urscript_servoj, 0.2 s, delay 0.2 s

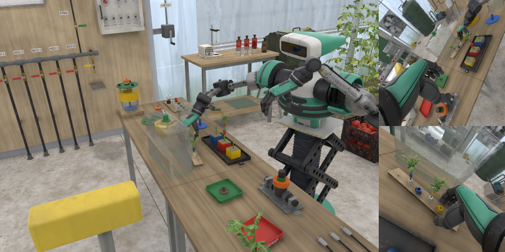R joints 58 63 -46 106 50 -65 52, 597 -285 33, 10 15 -98, 98 -19 7, 46, tips 15 16 124, 21 77 125, 4 78 126, -12 78 122, -28 80 110. L joints 99 52 -52 106 94 -87 4, 496 141 279, 7 -1 -100, -64 76 -5, 58, tips 15 -10 125, 21 -83 126, 4 -83 126, -12 -84 122, -28 -85 109. Torso joints 201. Base. Camera 1436 803 743, -56 -72 -42, -78 63 -5
servoj([1.0207, 1.0945, -0.8086, 1.8456, 0.8666, -1.1331, 0.9078]) # right
rq_move(132) # right
set_thumb([0.015, 0.016, 0.124]) # right
set_index([0.021, 0.077, 0.125]) # right
set_middle([0.004, 0.078, 0.126]) # right
set_ring([-0.012, 0.078, 0.122]) # right
set_little([-0.028, 0.080, 0.110]) # right
servoj([1.7333, 0.9035, -0.9001, 1.8429, 1.6425, -1.5123, 0.0749]) # left
rq_move(102) # left
set_thumb([0.015, -0.010, 0.125]) # left
set_index([0.021, -0.083, 0.126]) # left
set_middle([0.004, -0.083, 0.126]) # left
set_ring([-0.012, -0.084, 0.122]) # left
set_little([-0.028, -0.085, 0.109]) # left
set_torso([0.201])
set_base([0.000, 0.000, 0.0000])

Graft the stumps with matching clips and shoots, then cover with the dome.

rq_move(183) # right
set_thumb([0.014, 0.031, 0.124]) # right
set_index([0.022, 0.072, 0.126]) # right
set_middle([0.004, 0.073, 0.127]) # right
set_little([-0.028, 0.081, 0.109]) # right
set_little([-0.028, -0.086, 0.109]) # left
set_base([0.000, 0.000, -0.0002])
